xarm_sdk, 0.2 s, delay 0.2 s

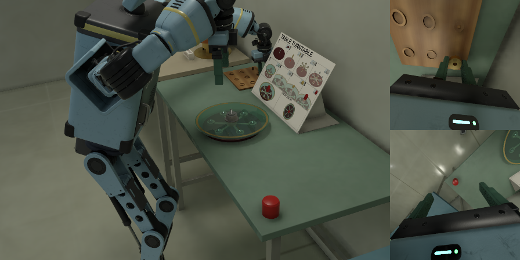R 397 -318 463, 0 0 -100, 0 100 0, 110. L 460 614 43, 1 -1 -100, 93 36 1, 29. Base. Camera 574 -1496 976, -19 84 -50, 98 18 -7
right.set_servo_cartesian([396.9, -317.7, 462.9, -179.9, 0.2, 180.0])
right.set_gripper_position(850)
left.set_servo_cartesian([460.3, 613.9, 43.4, 179.6, 0.6, 111.2])
left.set_gripper_position(222)
base.move(0.0, 0.0, 0.0)

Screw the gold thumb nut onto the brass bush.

right.set_servo_cartesian([396.8, -317.7, 462.7, -179.9, 0.2, 180.0])
left.set_servo_cartesian([454.6, 611.7, 132.3, 179.7, 0.6, 111.1])
left.set_gripper_position(0)
base.move(0.0, -0.1, 0.0)
